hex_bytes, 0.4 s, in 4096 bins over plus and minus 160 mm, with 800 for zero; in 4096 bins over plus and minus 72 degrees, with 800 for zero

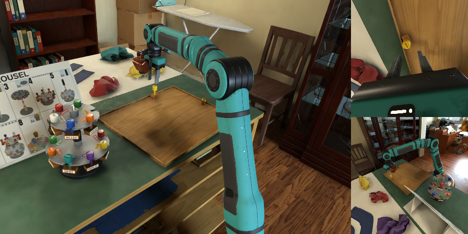R -67 588 1278, 0 100 -1, 74 -1 -68, 42. Camera 1523, 4 53 85, 100 -7 0

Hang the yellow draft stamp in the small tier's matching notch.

85A7F181E8008047E09E3
